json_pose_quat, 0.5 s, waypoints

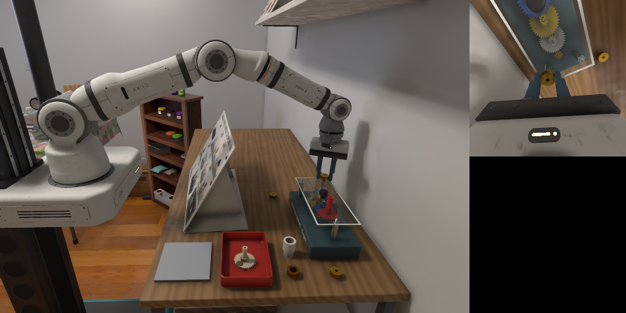R 780 79 921, 0 1 -100, -92 38 1, 26. Base. Camera 459 -706 1324, 4 92 -39, 100 -4 1
{"arm": {"position": [0.780, 0.079, 0.921], "rotation": [0.000, -0.557, 0.831, 0.003], "gripper": 0.026}, "base": [0.000, 0.000, 0.000]}

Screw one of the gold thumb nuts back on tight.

{"arm": {"position": [0.781, 0.079, 0.921], "rotation": [0.000, -0.421, 0.907, 0.003], "gripper": 0.000}}
